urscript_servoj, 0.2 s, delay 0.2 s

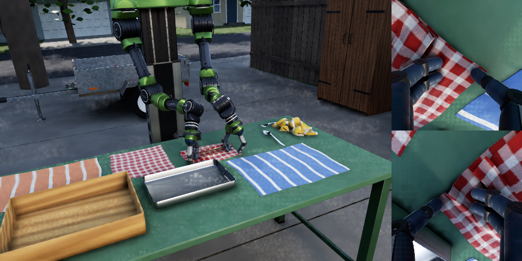R joints -19 23 72 -33 -71 -122, 637 -88 17, 0 0 -100, -82 57 0, 39, tips 0 -29 146, 12 28 146, -12 28 147. L joints -14 22 74 -31 -71 -126, 638 130 17, -1 -1 -100, 82 58 -2, 39, tips 0 28 145, 12 -28 147, -12 -28 147. Torso joints 638. Base. Camera 1787 -504 673, -86 33 -39, 38 93 -5
servoj([-0.3322, 0.4041, 1.2491, -0.5742, -1.2443, -2.1313]) # right
rq_move(176) # right
set_thumb([0.000, -0.029, 0.146]) # right
set_index([0.012, 0.028, 0.146]) # right
set_middle([-0.012, 0.028, 0.147]) # right
servoj([-0.2508, 0.3834, 1.2839, -0.5327, -1.2346, -2.2059]) # left
rq_move(177) # left
set_thumb([0.000, 0.028, 0.145]) # left
set_index([0.012, -0.028, 0.147]) # left
set_middle([-0.012, -0.028, 0.147]) # left
set_torso([0.638])
set_base([0.000, 0.000, 0.0000])

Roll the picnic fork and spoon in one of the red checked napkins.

servoj([-0.3315, 0.4043, 1.2385, -0.5727, -1.2389, -2.1290]) # right
rq_move(210) # right
set_thumb([0.000, -0.017, 0.143]) # right
set_index([0.012, 0.020, 0.145]) # right
set_middle([-0.012, 0.019, 0.145]) # right
servoj([-0.2484, 0.3866, 1.2690, -0.5231, -1.2318, -2.2071]) # left
rq_move(214) # left
set_thumb([0.000, 0.017, 0.143]) # left
set_index([0.012, -0.018, 0.145]) # left
set_middle([-0.012, -0.018, 0.145]) # left
set_base([0.000, 0.000, -0.0001])
